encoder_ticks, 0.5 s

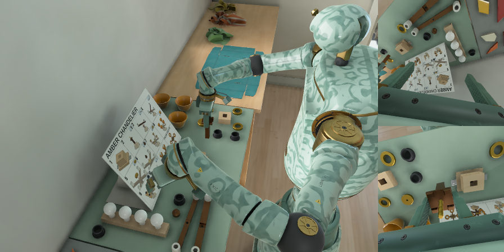R joints 66 23 -64 94 110 -131 105, 480 -106 164, -1 -1 -100, -5 100 -1, 47. L joints 99 79 -83 107 125 -84 9, 485 365 328, 36 -33 -87, 68 73 0, 110. Torso joints 358. Base. Camera 247 920 1047, 22 -72 -66, -96 -27 -3
2797,2311,1319,3114,3302,561,3248,47,3171,2946,1099,3265,3465,1097,2147,110,358,0,0,2048

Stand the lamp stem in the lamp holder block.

2829,2109,1293,2917,3219,605,3261,37,3172,2946,1099,3266,3465,1097,2148,110,358,0,0,2048
